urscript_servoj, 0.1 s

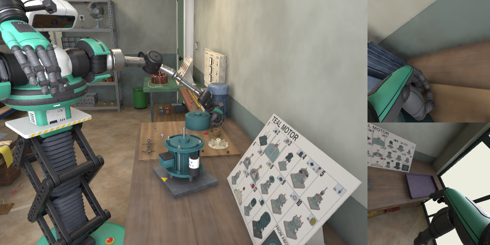R joints 109 60 -69 113 -99 96 -129, 461 -213 424, 0 0 -100, 100 0 0, 96, tips 15 -12 123, 21 106 124, 4 106 125, -13 107 122, -28 104 102. L joints 84 77 -119 61 63 -45 89, 391 732 7, 0 0 -100, -16 -99 0, 1, tips 18 -35 106, 19 -57 107, 7 -43 73, -10 -40 65, -21 -39 59. Torso joints 305. Base. Camera 1041 -469 539, -56 75 -35, 80 60 0
servoj([1.8942, 1.0536, -1.2056, 1.9794, -1.7339, 1.6684, -2.2573]) # right
rq_move(0) # right
set_thumb([0.015, -0.012, 0.123]) # right
set_index([0.021, 0.106, 0.124]) # right
set_middle([0.004, 0.106, 0.125]) # right
set_ring([-0.013, 0.107, 0.122]) # right
set_little([-0.028, 0.104, 0.102]) # right
servoj([1.4708, 1.3514, -2.0814, 1.0565, 1.0985, -0.7848, 1.5527]) # left
rq_move(253) # left
set_thumb([0.018, -0.035, 0.106]) # left
set_index([0.019, -0.057, 0.107]) # left
set_middle([0.007, -0.043, 0.073]) # left
set_ring([-0.010, -0.040, 0.065]) # left
set_little([-0.021, -0.039, 0.059]) # left
set_torso([0.305])
set_base([0.000, 0.000, 0.0000])

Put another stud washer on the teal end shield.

servoj([1.8945, 1.0517, -1.2060, 1.9781, -1.7344, 1.6690, -2.2569]) # right
servoj([1.4693, 1.3495, -2.0817, 1.0560, 1.1025, -0.7843, 1.5500]) # left
rq_move(255) # left
set_thumb([0.018, -0.038, 0.104]) # left
set_index([0.018, -0.055, 0.106]) # left
set_middle([0.007, -0.043, 0.070]) # left
set_ring([-0.010, -0.040, 0.062]) # left
set_little([-0.021, -0.039, 0.056]) # left
set_base([0.000, 0.000, 0.0001])
